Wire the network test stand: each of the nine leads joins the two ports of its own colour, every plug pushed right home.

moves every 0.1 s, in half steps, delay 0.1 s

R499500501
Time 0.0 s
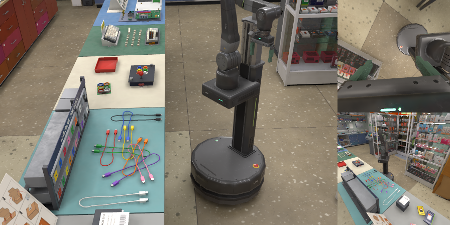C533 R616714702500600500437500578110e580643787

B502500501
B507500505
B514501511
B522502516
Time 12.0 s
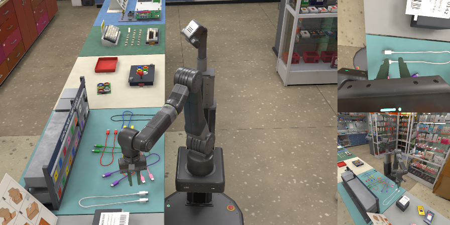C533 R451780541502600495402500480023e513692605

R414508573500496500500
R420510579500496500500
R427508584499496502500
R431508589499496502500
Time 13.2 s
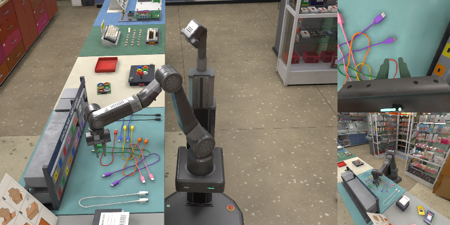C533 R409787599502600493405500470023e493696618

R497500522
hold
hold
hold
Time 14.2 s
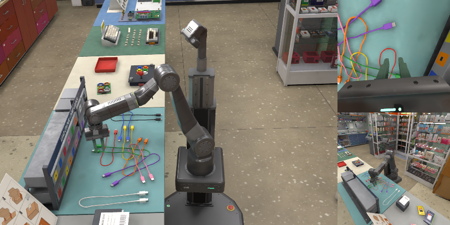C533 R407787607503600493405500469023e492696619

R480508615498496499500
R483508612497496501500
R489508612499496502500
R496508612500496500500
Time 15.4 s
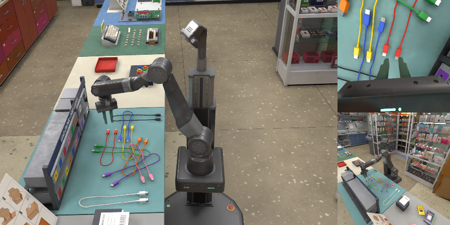C533 R410793680504600491408500460023e484699645

R547508601500496500500
R554508599500494500500
R559508597
R560508595502496501500
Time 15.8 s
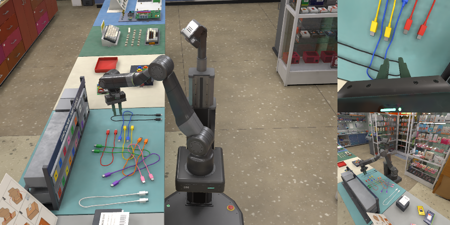C533 R421795701504599490410500457023e486700655

R557508590500496500500
R553510584500496500500
R541514563
R528518538
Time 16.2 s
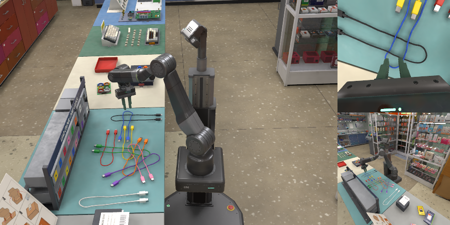C533 R432798719504599490411499455023e488702663

R514514515501498498500
R507504504
hold
hold
hold
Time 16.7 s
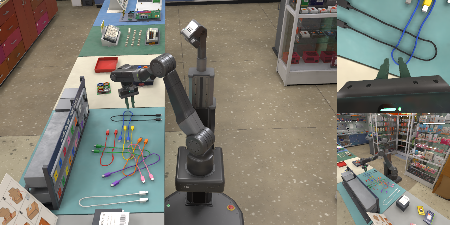C533 R433800721505599490411500454023e488703665

hold
R501498496
hold
hold
R501498498
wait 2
R508514496502502501500
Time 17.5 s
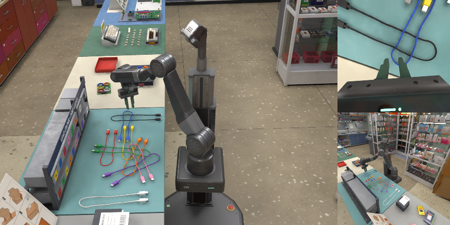C533 R433800721505599490411500454023e487703664

R514530494
R514540496500502500500
R508538496
R503524497
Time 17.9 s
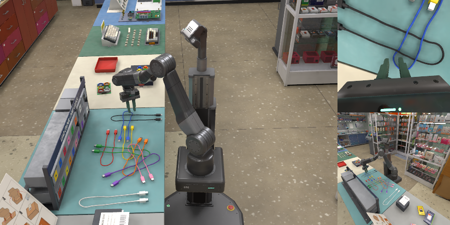C533 R435807721505599491410500456023e487704666

hold
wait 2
R501498498500500500477
hold
hold
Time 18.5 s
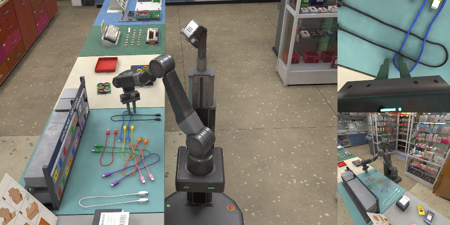C533 R435808721505599491410500456022e486704666

hold
hold
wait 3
R505488497501502503500
R508476496
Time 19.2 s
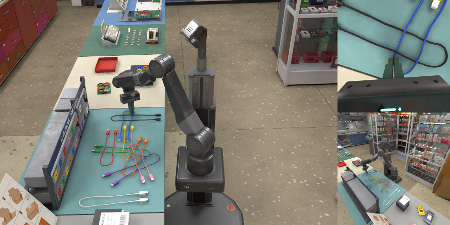C533 R435808720505599491410500456003e487703665

R511464493500504500500
R512454489500506500500
R514440488500508500500
R518428485500508500500
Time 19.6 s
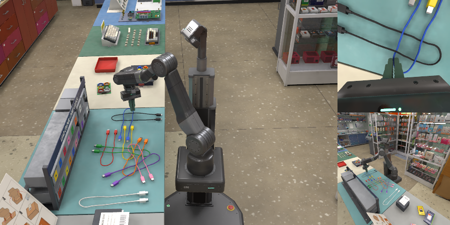C533 R437800719504599491409500459003e492700662

R521416481502508501500
R526404479503510503500
R530392478506510508500
R533382477507510511500
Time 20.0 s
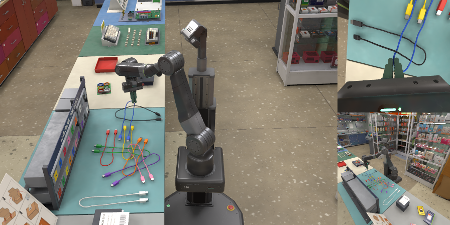C533 R442782716501600492406499465003e503694653

R535378476511508512500
R535378476512506514500
R536380474515504518500
R538380474517504520500
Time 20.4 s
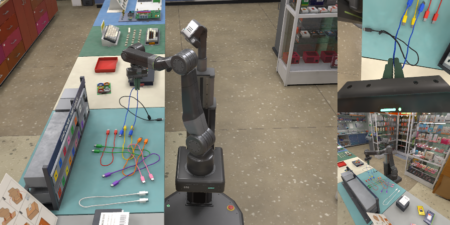C533 R449756711491600501405492470003e520688641

R540380473520502523500
R540382475521502526500
R538392474522500524500
R535402477520500521500
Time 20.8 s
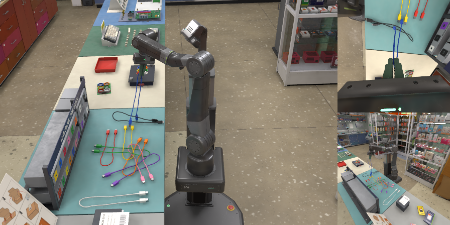C533 R457731706474595516407480470003e537687628

R529414480517500518500
R526424483516500516500
R521438486513500513500
R516450488511500512500
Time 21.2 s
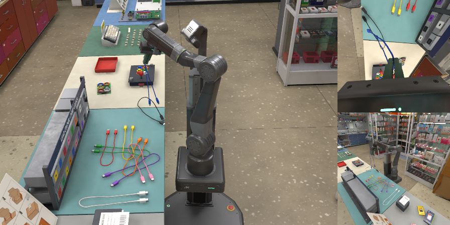C533 R463713702462588527410472466003e547688621

R511462491508500509500
R509472492506500506500
R506486496
hold
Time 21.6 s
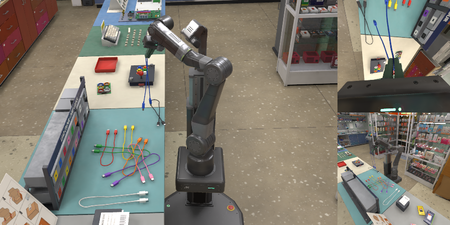C533 R465706700457584532412469465003e550689619

hold
hold
hold
hold
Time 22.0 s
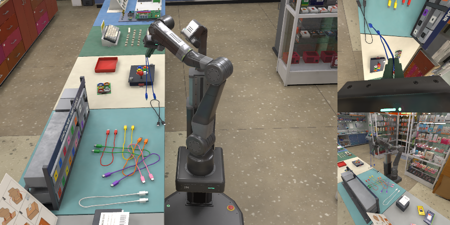C533 R465706701457584532412469465003e550689619

hold
R499500497
hold
hold
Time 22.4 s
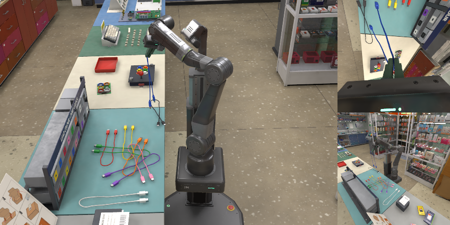C533 R465706700457584532412469465003e550689619

hold
hold
hold
hold
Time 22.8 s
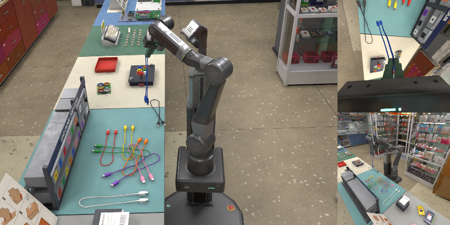C533 R465706700457584532412469465003e550689619

hold
hold
hold
hold
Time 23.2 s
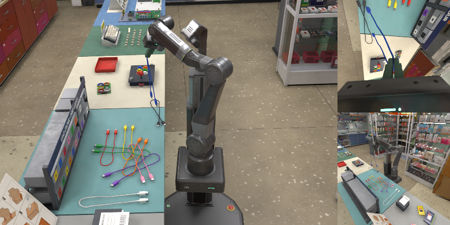C533 R465706700457584532412469465003e550689619

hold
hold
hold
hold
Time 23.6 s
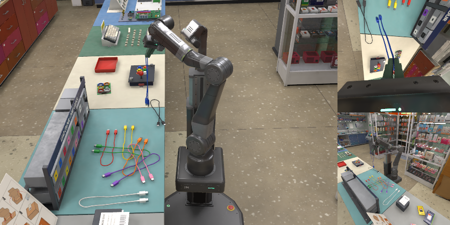C533 R465706700457584532412469465003e550689619

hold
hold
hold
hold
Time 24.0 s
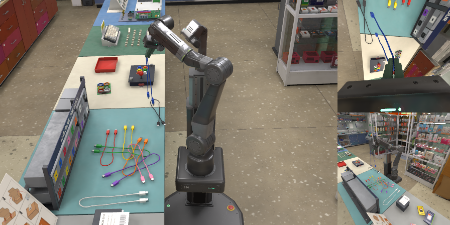C533 R465706700457584532412469465003e550689619

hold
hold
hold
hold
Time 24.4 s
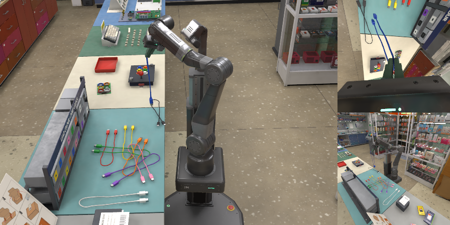C533 R465706700457584532412469465003e550689619

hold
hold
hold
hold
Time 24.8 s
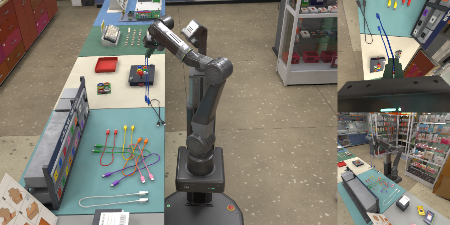C533 R465706700457584532412469465003e550689619

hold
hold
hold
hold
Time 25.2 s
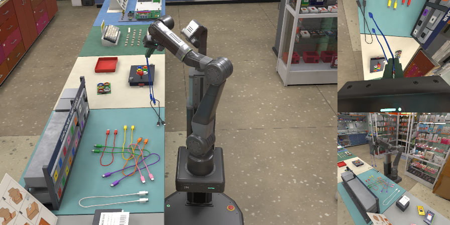C533 R465706700457584532412469465003e550689619

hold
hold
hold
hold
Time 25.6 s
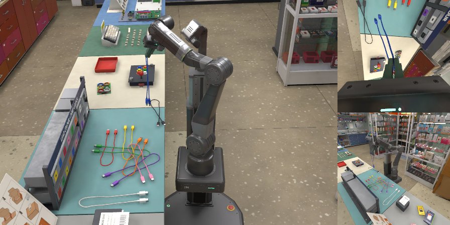C533 R465706700457584532412469465003e550689619

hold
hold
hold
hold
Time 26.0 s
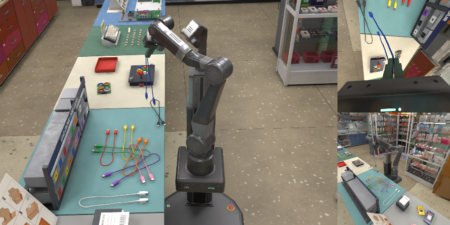C533 R465706700457584532412469465003e550689619

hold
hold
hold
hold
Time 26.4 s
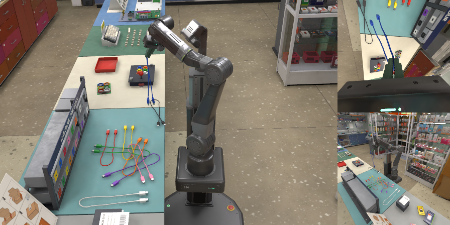C533 R465706700457584532412469465003e550689619

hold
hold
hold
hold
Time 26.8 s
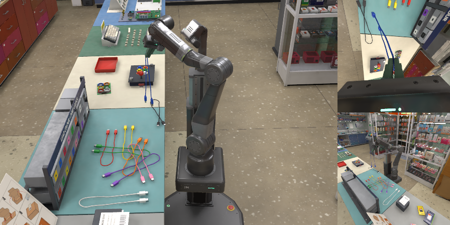C533 R465706700457584532412469465003e550689619

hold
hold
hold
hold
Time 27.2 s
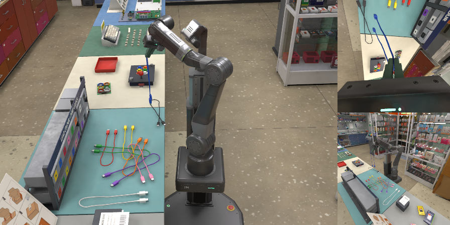C533 R465706700457584532412469465003e550689619

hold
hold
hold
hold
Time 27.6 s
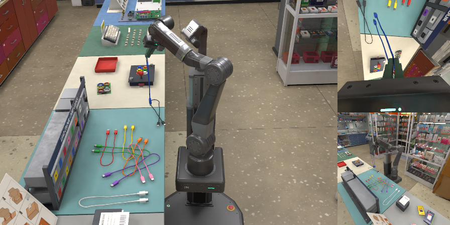C533 R465706700457584532412469465003e550689619

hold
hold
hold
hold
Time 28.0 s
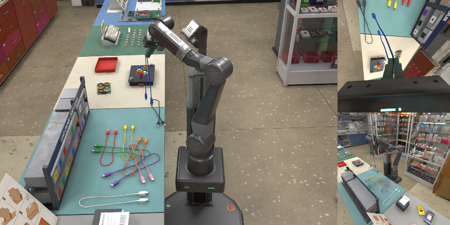C533 R465706700457584532412469465003e550689619

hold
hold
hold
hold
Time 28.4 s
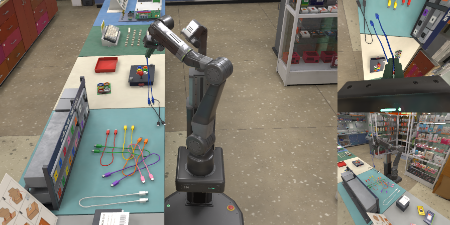C533 R465706700457584532412469465003e550689619

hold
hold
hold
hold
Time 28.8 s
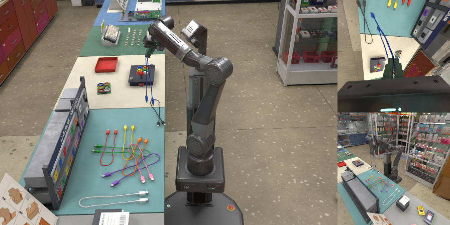C533 R465706700457584532412469465003e550689619

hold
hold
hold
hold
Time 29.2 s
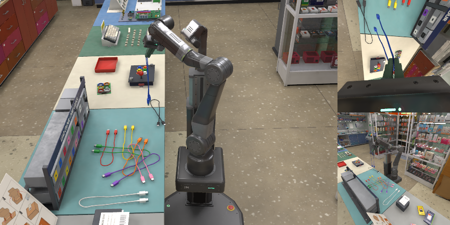C533 R465706700457584532412469465003e550689619

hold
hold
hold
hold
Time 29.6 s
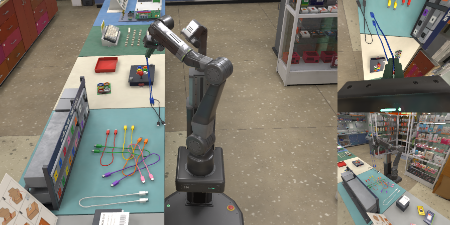C533 R465706700457584532412469465003e550689619

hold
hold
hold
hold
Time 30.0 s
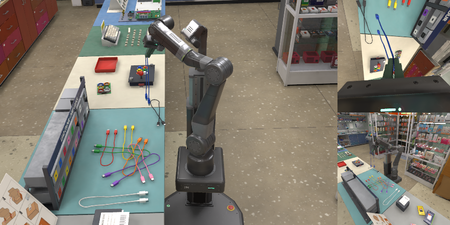C533 R465706700457584532412469465003e550689619

R490500497
R478502497500498500500
R463504499498496499500
R453506497497494501500
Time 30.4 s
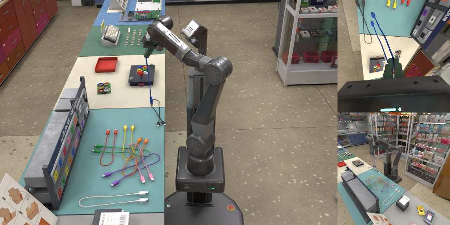C533 R462707700457585532412469464003e548688621

R438508497496492501500
R428508496496490499500
R413512497496490499500
R401512495496490499500
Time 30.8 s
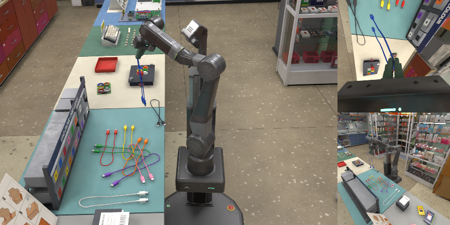C533 R448708700456586527414468460003e538687628

R386514495496488499500
R375516496497486497500
R373518497497486497500
R377520496497486497500
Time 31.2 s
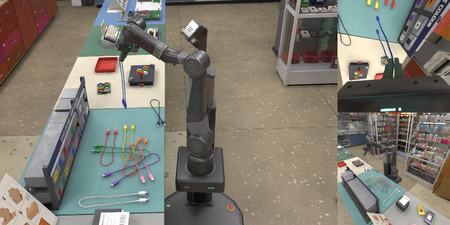C533 R423712700456588520417470453003e518688638

R392526497497488495500
R410534499496490492500
R432542501495490490500
R456548505496492486500
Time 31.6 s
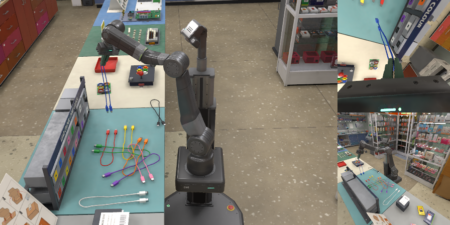C533 R401719700460590514420472447003e498694645

R481554507495494484500
R501560509495494484500
R525566512493496481500
R548572513492498479500
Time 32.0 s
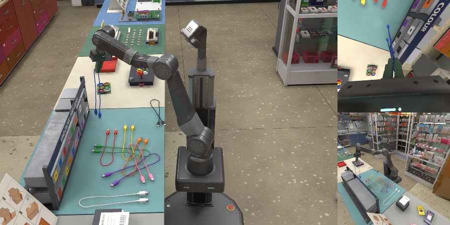C533 R397731702470595509420480444003e491697649

R570578516490498478500
R589582518490500478500
R597582518490500478500
R599580519492500479500
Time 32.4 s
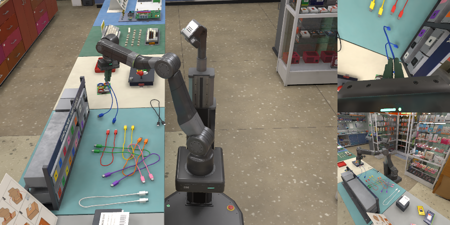C533 R413748706486599501417489445003e496695650

R599580519492500480500
R599582519493500483500
R597584518494500486500
R597584518495500488500
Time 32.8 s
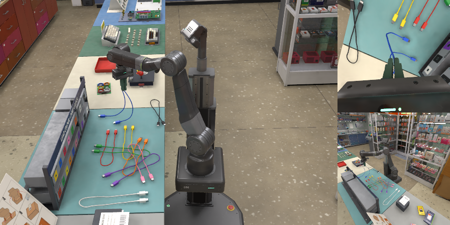C533 R433766711499600495417496445003e502693651

R591588517495500490500
R583592516496500492500
R574588513
R565580513499500497500
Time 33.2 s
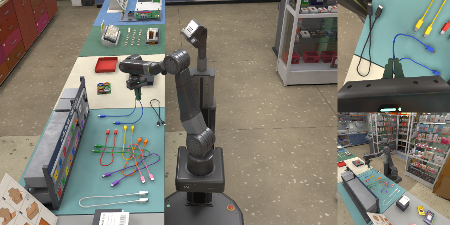C533 R452786715505600492416500445003e505693654

R556570509
R546564508
R536554505502500501500
R528544503
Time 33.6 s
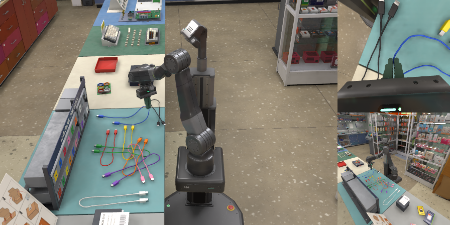C533 R463801717506599491416500445003e505694658

R520534502
R512524502
R504512499
hold
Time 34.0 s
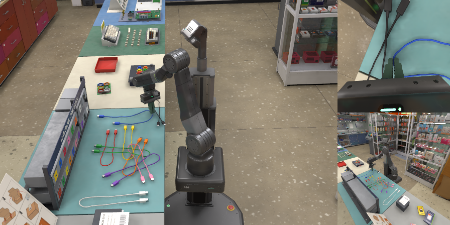C533 R466808718506599491416500445003e504695660

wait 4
R503498499
hold
hold
hold
R501498498500500500540
R501498498500500500540
R501500498500500500540
R503500499500500500540
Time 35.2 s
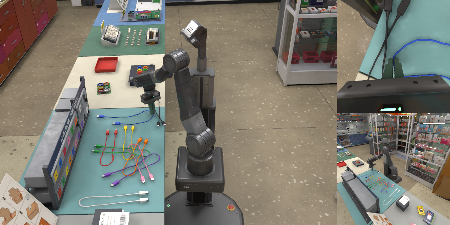C533 R466807718506599491416500445003e504695660

R503498499500500500539
hold
hold
hold
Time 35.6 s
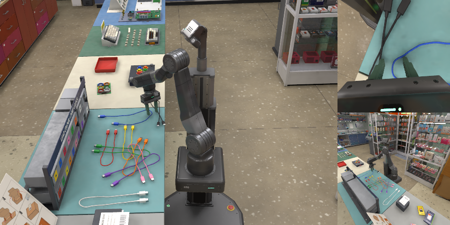C533 R466807718506599491416500445046e504695660

hold
hold
hold
hold
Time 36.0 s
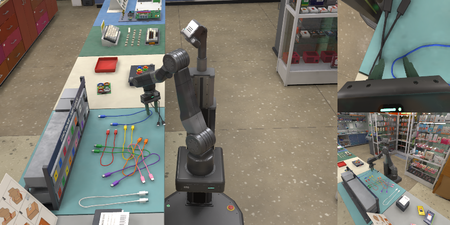C533 R466807718506599491416500445046e504695660

hold
R500480500
R499458502
R499430504
